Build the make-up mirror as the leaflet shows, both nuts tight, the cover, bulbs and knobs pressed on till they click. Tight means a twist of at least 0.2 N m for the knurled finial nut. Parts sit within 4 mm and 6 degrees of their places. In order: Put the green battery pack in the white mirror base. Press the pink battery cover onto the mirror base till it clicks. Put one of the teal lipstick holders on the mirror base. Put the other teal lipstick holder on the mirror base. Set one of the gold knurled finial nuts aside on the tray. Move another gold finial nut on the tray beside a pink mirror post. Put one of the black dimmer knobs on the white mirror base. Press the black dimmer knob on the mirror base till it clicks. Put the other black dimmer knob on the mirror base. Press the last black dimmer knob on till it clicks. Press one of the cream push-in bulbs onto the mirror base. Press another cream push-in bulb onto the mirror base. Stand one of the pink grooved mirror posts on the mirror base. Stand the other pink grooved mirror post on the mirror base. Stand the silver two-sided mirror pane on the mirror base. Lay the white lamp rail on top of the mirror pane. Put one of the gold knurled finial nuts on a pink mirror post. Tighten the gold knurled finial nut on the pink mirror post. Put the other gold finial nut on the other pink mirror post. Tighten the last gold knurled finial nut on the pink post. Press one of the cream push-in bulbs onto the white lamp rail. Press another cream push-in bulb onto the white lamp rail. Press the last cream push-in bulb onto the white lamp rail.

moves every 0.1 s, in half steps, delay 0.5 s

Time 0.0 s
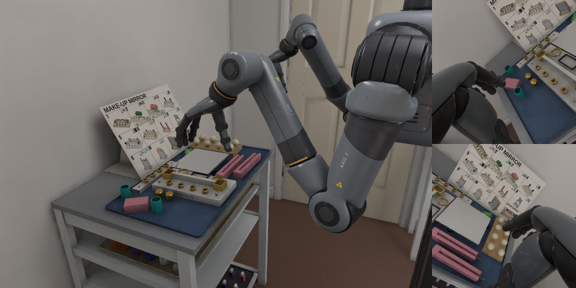C522 R542562521501600500415501553096t517487622i529606624m506607625r482607621e620583516 L491575436500600499585499447096t517513622i529394623m506393625r482393621e558593390

hold
B500500503
B500500511
B500500523
L499500498 B500500535
R498500497 L498500497 B500500544
R498500497 B500500553
L501500497 B500500560
B500500567
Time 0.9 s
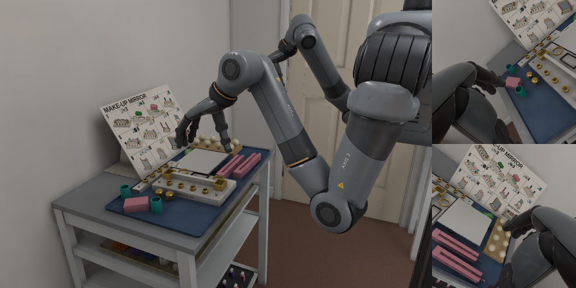C522 R541562520501600500414501551096t517487622i529606624m506607625r482607621e619583516 L491575433500600499586499449096t517513622i529394623m506393625r482393621e558593389

R499498498 B500500572
B500500576
B500500577
B500500578
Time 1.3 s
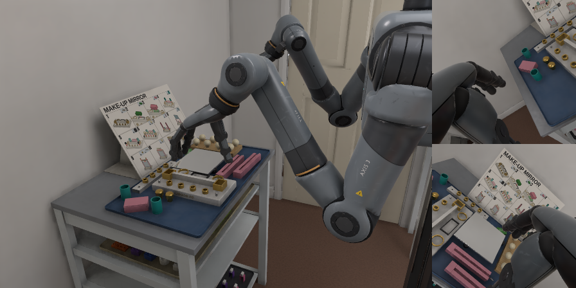C522 R527562508501600500408501538096t517487622i529606624m506607625r482607621e606583516 L490575415500600499592499462096t517513622i529394623m506393625r482393621e562593382

L502500499 B500500577
B500500575
B500500571
B500500565
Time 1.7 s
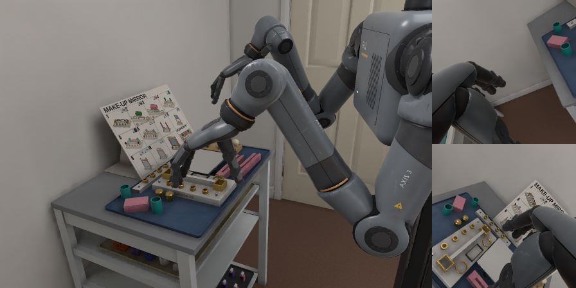C522 R509562486501600500401501517096t517487622i529606624m506607625r482607621e585583512 L494575388501600499599499483096t517513622i529394623m506393625r482393621e572593372

B500500557
R501500502 B500500548
L499498503 B500500539
B500500529
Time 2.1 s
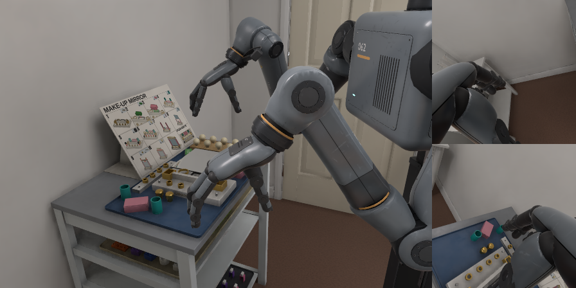C522 R497562460501600500400501493096t517487622i529606624m506607625r482607621e564583502 L505575361501600500600499506096t517513622i529394623m506393625r482393621e584593364

R499500503 B500500519
L499500503
R502500503
hold
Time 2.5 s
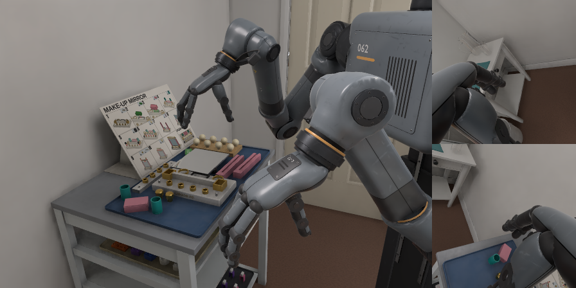C522 R491562440501600501403501477096t517487622i529606624m506607625r482607621e550583492 L516575343501600500597499523096t517513622i529394623m506393625r482393621e595593359

L498500501
hold
R499500498
hold
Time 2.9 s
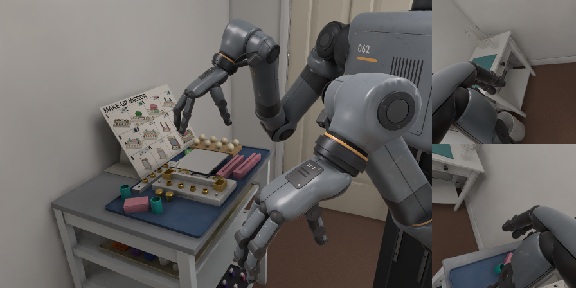C522 R491562434501600501404501472096t517487622i529606623m506607625r482607621e546583488 L520575339501600500596499528096t517513622i529394623m506393625r482393621e598593358

hold
R496504514500502500500
R494506529500506500500e520512498
R492510549500508500500e534522482
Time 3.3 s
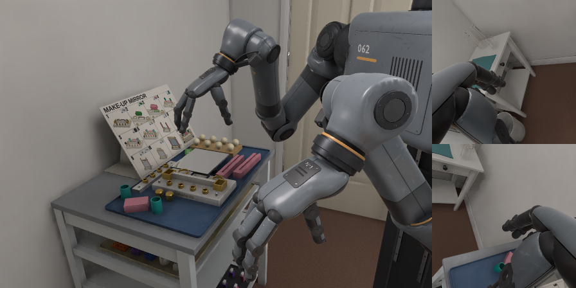C522 R491562435501600500404501472096t517487622i529606624m506607625r482607621e546583488 L519575339501600500596499527096t517513622i529394623m506393625r482393621e598593358

R490516566500512500500e543524486
R487520584500516500500e546516508
R484522598501518502500e545510525
R480524604501518502500e545506529
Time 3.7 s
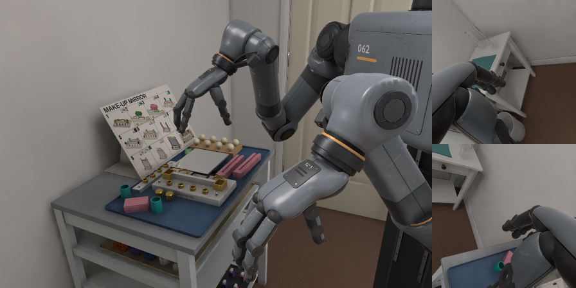C522 R490563437501600500404501474096t517487622i529606623m506607625r482607621e547583489 L519575339501600500596499527096t517513622i529394623m506393625r482393621e598593358

R480526604502518499500
R480526604502520499500
R480524604501520502500
R480524604501518502500
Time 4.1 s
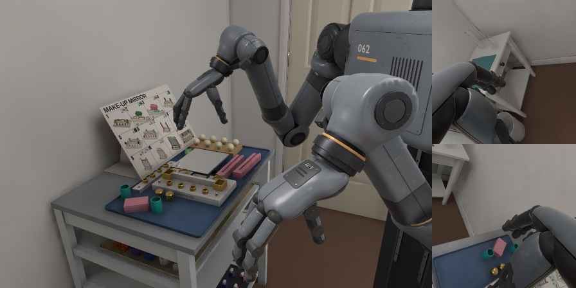C522 R487567456500600500401500485096t517487622i529606623m506607625r482607621e558588489 L519575339501600500596499527096t517513622i529394623m506393625r482393621e598593358

R480524604503518501500
R480524604503520501500
R480524604501520502500
R480526604500520500500
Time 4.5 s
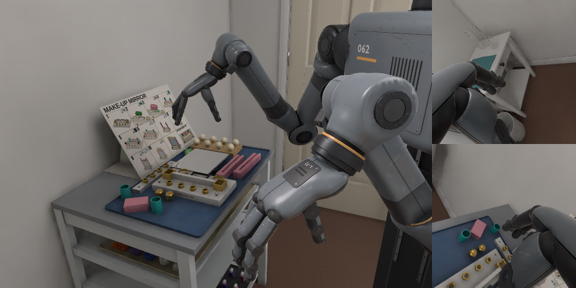C522 R483572476501600500400501498096t517487622i529606623m506607625r482607621e565588493 L519575340501600500596499527096t517513622i529394623m506393625r482393621e598593358

R481524602500520500500
R479524603501520502500
R480524604503518501500
R480524604503518501500
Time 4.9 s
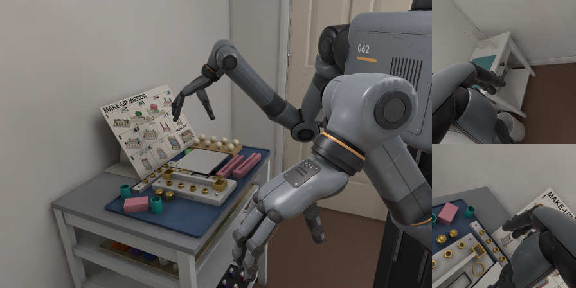C522 R479577499501600500401501512096t517487622i529606623m506607625r482607621e569588497 L519575340501600500596499527096t517513622i529394623m506393625r482393621e598593358

R479524603501520502500
R481524602501520502500
R480522600503518501500
R482520587503516501500
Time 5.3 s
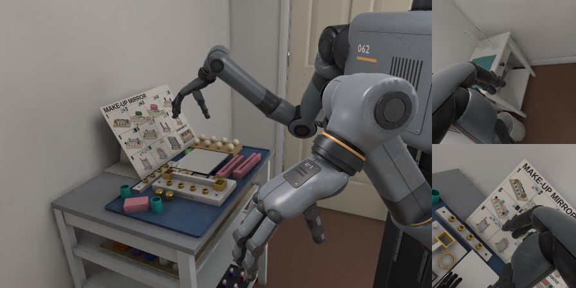C522 R474583523501600499404501527096t517487622i529606623m506607625r482607621e569586501 L519575340501600500596499527096t517513622i529394623m506393625r482393621e598593358

R485516569501514502500
R489510548501510502500
R493506532503506501500
R495504515
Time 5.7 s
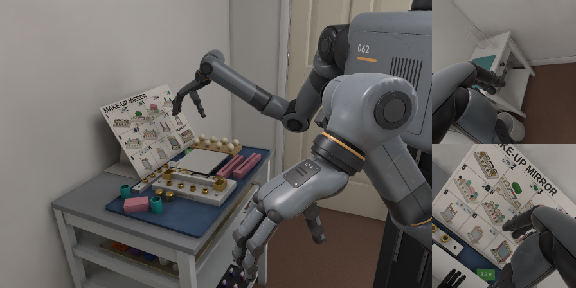C522 R470589546501600499408501540096t517487622i529606623m506607625r482607621e565582506 L519575340501600500596499527096t517513622i529394623m506393625r482393621e598593358

hold
R499500498500500500500
hold
hold
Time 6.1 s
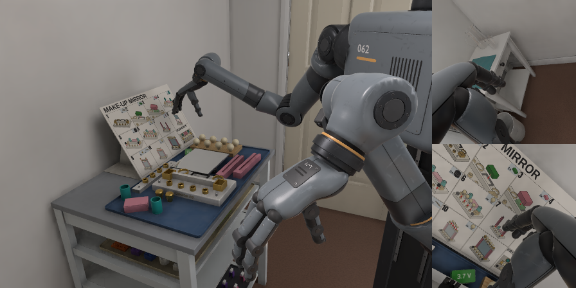C522 R468592561501600500413501548096t517487622i529606623m506607625r482607621e561578510 L519575340501600500596499527096t517513622i529394623m506393625r482393621e598593358

Rr500499500
Rr502480501
Rr504448488
Rr505438458
Rr503458448
Rr500486461
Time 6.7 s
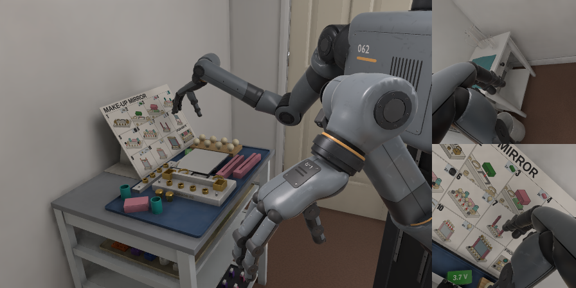C522 R467592561501600500413501549096t517487622i529606623m506607625r482607621e560578510 L519575340501600500596499527096t517513622i529394623m506393625r482393621e598593358

Rr500499484
Rr500500495
Rr500500498
R500504496500506500500
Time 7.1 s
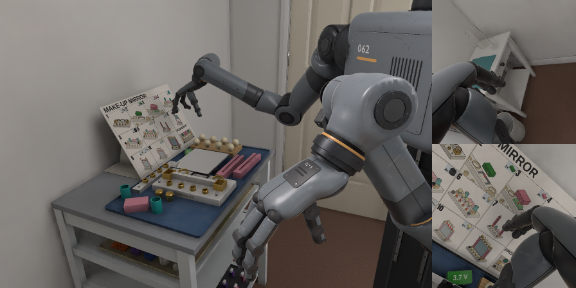C522 R467592561501600500413501549096t517487622i529606623m506607625r487541584e560578510 L519575340501600500596499527096t517513622i529394623m506393625r482393621e598593358

R499510494500516500500
R494518490500526500500
R492526486500534500500
R492534482500544500500
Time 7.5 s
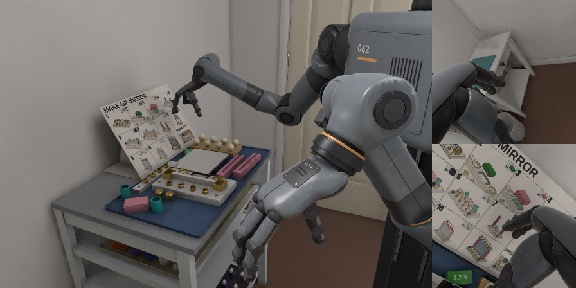C522 R467592561501600500413501549096t517487622i529606623m506607625r487540567e560578510 L519575340501600500596499527096t517513622i529394623m506393625r482393621e598593358

R490538478502552499500
R489540477502554499500
R487542478500556500500
R487542478500556500500
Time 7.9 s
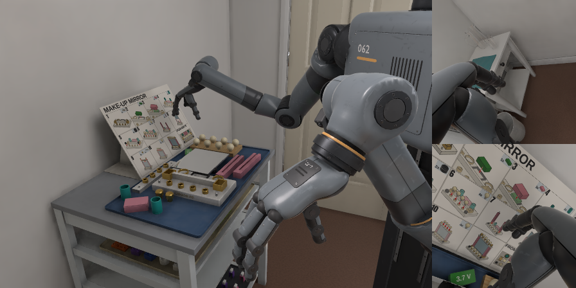C522 R466595559501600500421501561096t517487622i529606623m506607625r487540567e560579508 L519575340501600500596499527096t517513622i529394623m506393625r482393621e598593358

R487542475502556499500
R489542477502556499500
R489542477500554500500
R487540478500554500500
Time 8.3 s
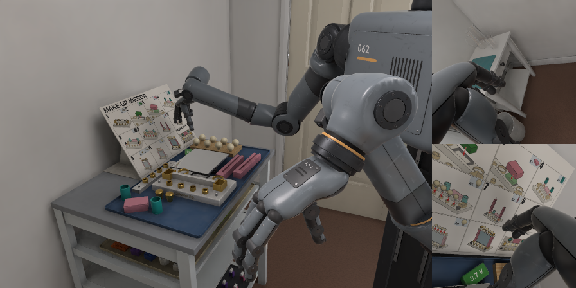C522 R464605554501600500456500590096t517487622i529606623m506607625r487540567e553583497 L519575339501600500596499527096t517513622i529394623m506393625r482393621e598593358

R489538477502554499500
R491534480502546499500
R492532486500536500500
R495528491500524500500
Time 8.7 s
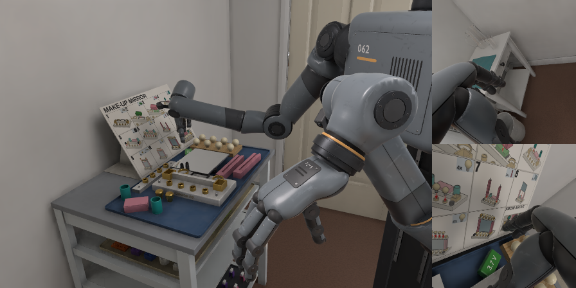C522 R461613550501600500492500600096t517487622i529606623m506607625r487540567e546582491 L519575339501600500596499527096t517513622i529394623m506393625r482393621e598593358

R500526496500512500500
hold
R500504500
hold
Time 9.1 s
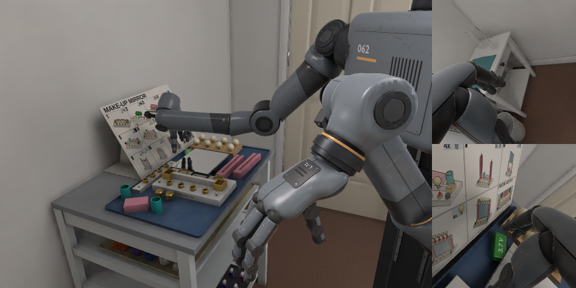C522 R459621545501600501529499596096t517487622i529606623m506607625r487540567e535576486 L519575339501600500596499527096t517513622i529394623m506393625r482393621e598593358

hold
R500508500
R502520499
R503526498
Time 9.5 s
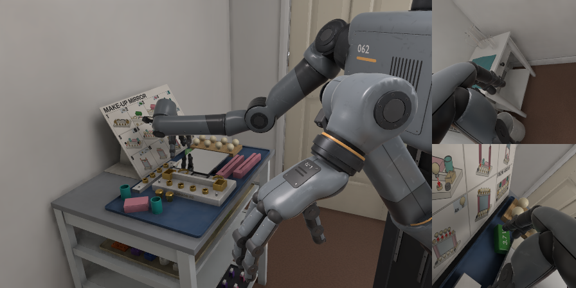C522 R459625544501600501537498593096t517487622i529606623m506607625r487540567e531573485 L519575340501600500596499527096t517513622i529394623m506393625r482393621e598593358

R505528497
R512518493
R518506492
R524504490
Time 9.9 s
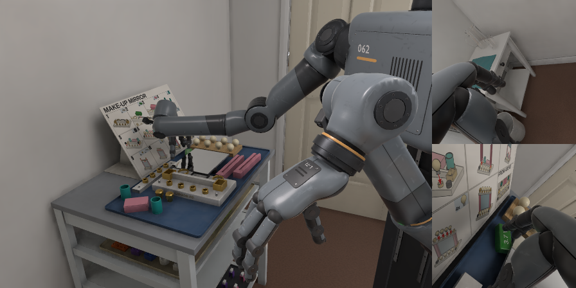C522 R459627544502600501537499593096t517487622i529606623m506607625r487540567e531573485 L519575339501600500596499527096t517513622i529394623m506393625r482393621e598593358

R523504489
R520504491
R517502493
R511500496m500499500
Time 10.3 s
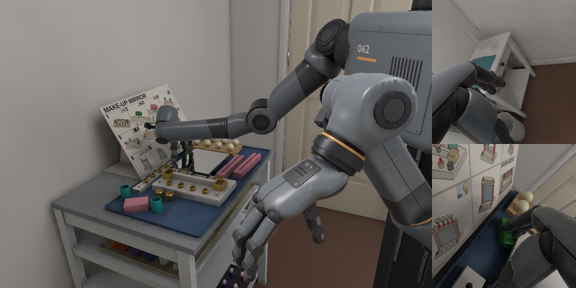C522 R460631543501600502537498593096t517487622i529606623m506608624r487540567e533574484 L519575339501600500596499527096t517513622i529394623m506393625r482393621e598593358

hold
Rt499500500
hold
R500498500
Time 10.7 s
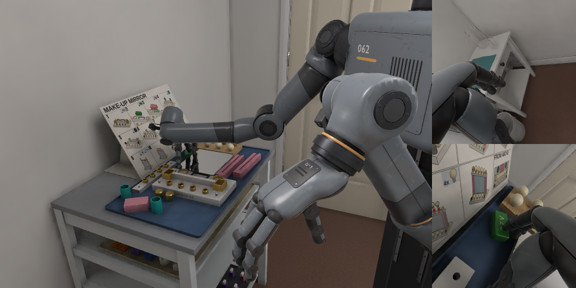C522 R465631541501600501537498593096t517487622i529606623m506607624r487540567e539580483 L519575340501600500596499527096t517513622i529394623m506393625r482393621e598593358

R501488502
R502476503500498500500t499503501i500498501m500497500
R502462511500492500500t500508502i499492501m500491500
R501448521500486500500t500512501i499489501m500488500
R500434532500478500500t500511501i499489500m500488500e515500529
R499424542500472500500t500507501i500497500m500497500
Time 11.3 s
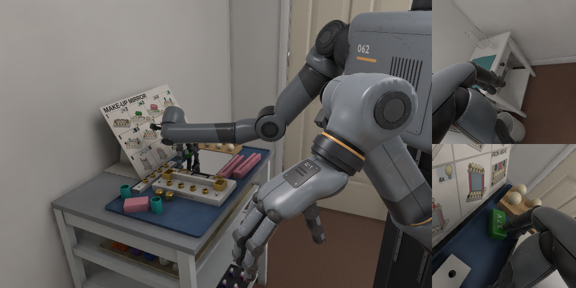C522 R465631541501600501537499593096t517487622i529606623m506607624r487540567e539580482 L519575340501600500596499527096t517513622i529394623m506393625r482393621e598593358

R501418548498468501500t501524500i499488501m500488500r500500497
R502426550498466501500t500503500i500497500m500497500r500500499
R501472548500466500500t500512499i499492500m500492499r500500499
R499526542500472500500t500491499i500503499m500503500r500500502
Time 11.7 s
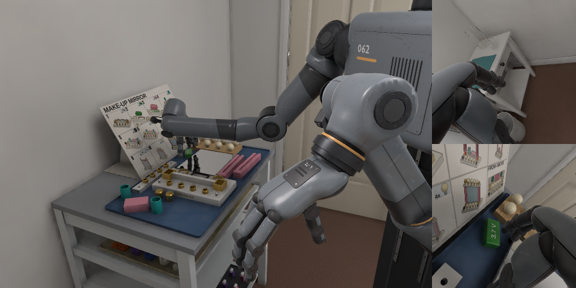C522 R466623543501600501531499595087t517495624i528598625m506598624r487540567e540580484 L519575339501600500596499527096t517513622i529394623m506393625r482393621e598593358

R501564525500484500500
R501582509r500500501
R500580500i500501500
R501564497
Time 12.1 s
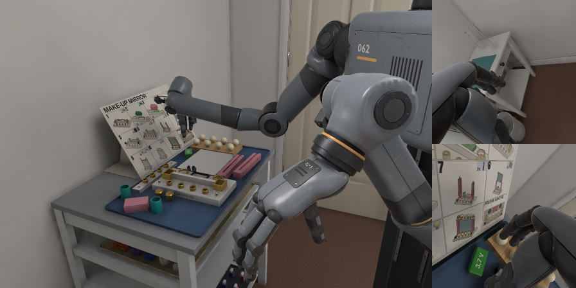C522 R466607553501600500508500600058t517513625i527587625m506587625r487540565e543579492 L519575340501600500596499527096t517513622i529394623m506393625r482393621e598593358

R501544497
R500530500
hold
R500502500
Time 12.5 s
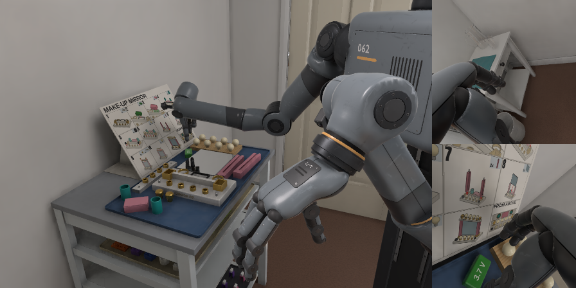C522 R466618560501600500494500600068t517505624i527590624m506590624r487540567e547580495 L519575340501600500596499527096t517513622i529394623m506393625r482393621e598593358

hold
hold
R500512500500498500500
R502526499t500503500i500497500m500497500
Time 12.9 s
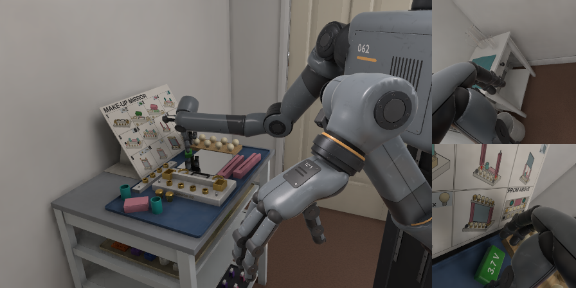C522 R466629559501600500494500600069t517504624i527590625m506590625r487540567e547581494 L519575340501600500596499527096t517513622i529394623m506393625r482393621e598593358

R502528499t500509500i499491500m500492500
R500524500t500512500i499488500m500488500
R500514500t500505500i500498500m500498500
Rt501517498i499492499m500493498r500500498
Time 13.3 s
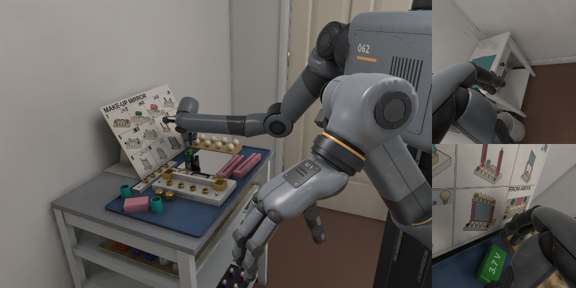C522 R466629559501600500494500600069t517504624i527590625m506590625r487540567e547581494 L519575339501600500596499527096t517513622i529394623m506393625r482393621e598593358

Rt502533493i499485498m500486496r500500497
Rt503542489i498479497m500481495r500500497
R500502500t504540489r500500497
Rt505542487i498476496m500478495r500500497
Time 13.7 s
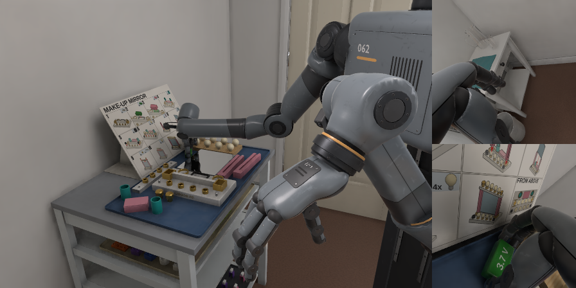C522 R466635559501600500493500600055t517511624i527582625m506582625r487540567e547581493 L519575339501600500596499527096t517513622i529394623m506393625r482393621e598593358

R500500500t505541488r500500497
R500490500t504538489i498478496m500480495r500500497
R500478500t504535491i498481497m500482496r500500497
R501458495500496500500t504530493i499484498m500485497
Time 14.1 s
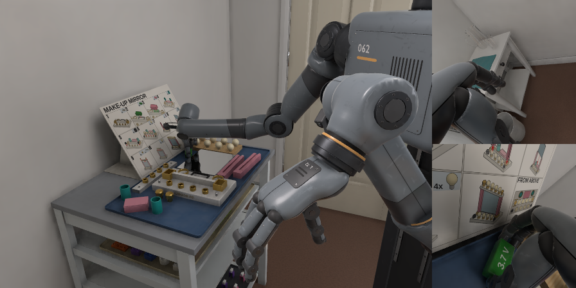C522 R466635559501600500493500600052t516514623i527582624m506582624r487540564e548581493 L519575339501600500596499527096t517513622i529394623m506393625r482393621e598593358

R505446481500490500500t503525495i499486498m500487497r500501498
R512452453500478500500t503522496i499488499m500489498
R517466427500464500500t503521497e560534483
R522482411500456500500r500501499e572534481
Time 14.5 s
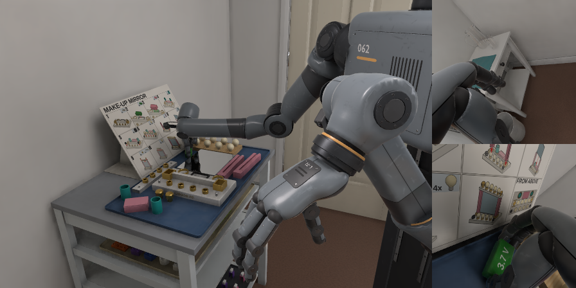C522 R466633559501600500493500600051t516513624i527581625m506582624r487540559e548581493 L519575340501600500596499527096t517513622i529394623m506393625r482393621e598593358

R523494405500454500500t502525496i499486499m500488498
R522498403499452498500t502531494i499484498m500486497r500501499
R522498403499452498500t503535491i499482497m500484496
R522498403498452501500t504537491i498481497m500483496e571508502
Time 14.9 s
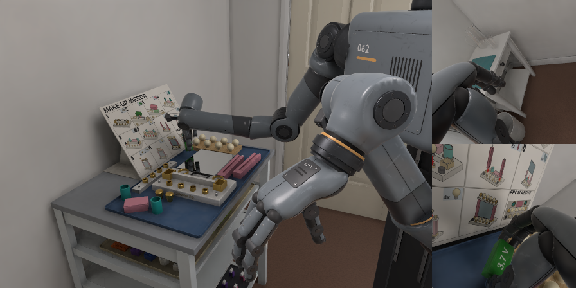C522 R468624552501600500481500598052t517513624i527581625m506582624r487541558e552584492 L519575340501600500596499527096t517513622i529394623m506393625r482393621e598593358

R524498402498452501500t504536491e573500522
R523498405499452498500t504535491i499482497e563498516
R521500409499454498500t504533492i499483497m500484496e550498505
R518502420497460499500t503531494i499484498m500485497
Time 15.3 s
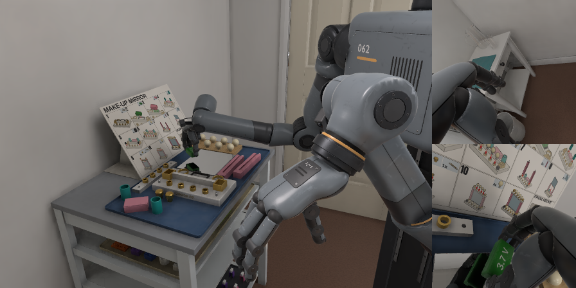C522 R473622528501600501444500583052t517513624i527581625m506581624r486542557e572592485 L519575340501600500596499527096t517513622i529394623m506393625r482393621e598593358

R513506436497468499500t503529494i499485498m500486497
R507512461498480501500t503527495m500487497
R504518484t503526495i499487498m500488497
R501512495500498500500t503525496m500489498
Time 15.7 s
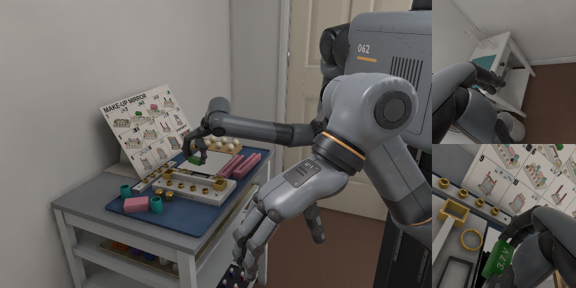C522 R478621510501600501421500561052t517513624i527581625m506581624r486543556e583592488 L519575340501600500596499527096t517513622i529394623m506393625r482393621e598593358

Rt502524496
R500500500t502526495i499486498m500488497
Rt502528494i499485498m500487497
Rt503532493i499483498m500485497
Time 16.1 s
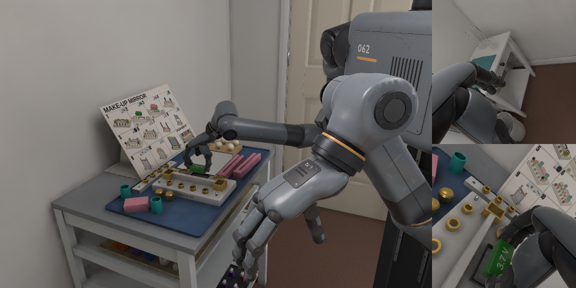C522 R480623498500600500410500545052t517513624i527581625m506581624r486543556e590591488 L519575339501600500596499527096t517513622i529394623m506393625r482393621e598593358

R501506502498498501500t503533492
R502510503497498502500m500484496
R501512502i499482497
R502510499
R502506499t503531493i499483497m500485496
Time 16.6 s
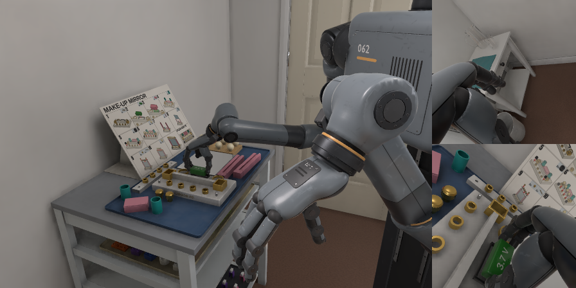C522 R480624498500600500410500544052t517513624i527581625m506581624r486543556e591591488 L519575339501600500596499527096t517513622i529394623m506393625r482393621e598593358

Rt503530494i499484498m500486497
Rt502529494
hold
Rt502527495i499485498m500487498
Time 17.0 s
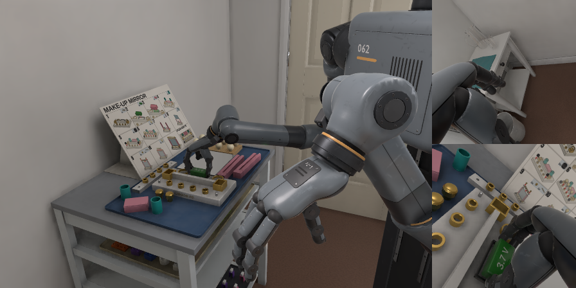C522 R481626498499600499410500543052t517513623i527581625m506581624r486543556e592591488 L519575340501600500596499527096t517513622i529394623m506393625r482393621e598593358

R500500500499500503500
R501498502498500504500
Rm500487497
R499502503498500501500
R500504504
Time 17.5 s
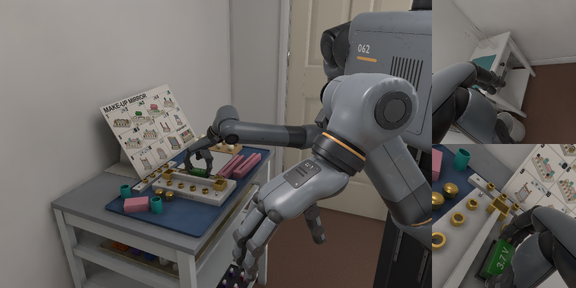C522 R481626498499600499410500543052t517513623i527581625m506581624r486543556e592591488 L519575339501600500596499527096t517513622i529394623m506393625r482393621e598593358

R502502503t503529494m500486497
R503502501
R504502500t503530494i499484498
R503502498t503531494i499483498m500485497e507498508
